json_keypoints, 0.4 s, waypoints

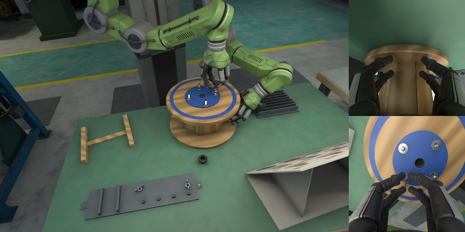R 355 51 209, 2 1 -100, -91 -42 -2, 3, tips 19 -9 147, 18 10 147, -18 10 147, -18 -10 147. L 386 116 44, -27 -64 -72, 92 -38 -1, 60, tips 18 38 147, 18 -38 147, -18 -38 147, -18 38 147. Base. Camera 887 -326 660, -68 25 -68, 42 90 -9
{"right": {"points": [352.9, 50.2, 329.2, 365.7, 56.0, 209.5, 344.3, 46.3, 209.0], "thumb": [18.7, -9.5, 146.8], "index": [18.4, 10.0, 146.6], "middle": [-18.4, 10.1, 146.9], "ring": [-18.4, -10.0, 146.9]}, "left": {"points": [418.5, 192.8, 130.9, 422.8, 100.8, 44.2, 349.2, 131.5, 44.7], "thumb": [18.5, 37.8, 146.8], "index": [18.4, -38.1, 146.8], "middle": [-18.4, -37.7, 146.5], "ring": [-18.4, 37.6, 146.5]}, "base": [0.0, 0.0, 0.000]}

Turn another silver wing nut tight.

{"right": {"points": [338.6, 49.6, 332.9, 357.4, 62.5, 214.7, 347.2, 45.4, 212.9], "thumb": [18.7, 2.2, 141.9], "index": [18.4, -5.2, 140.8], "middle": [-18.4, -6.8, 140.2], "ring": [-18.4, 6.9, 140.2]}, "left": {"points": [417.2, 192.5, 125.1, 421.0, 100.6, 38.4, 347.5, 131.4, 39.1], "thumb": [19.3, 39.8, 147.4], "index": [18.4, -35.9, 146.7]}, "base": [0.1, 0.0, 0.000]}
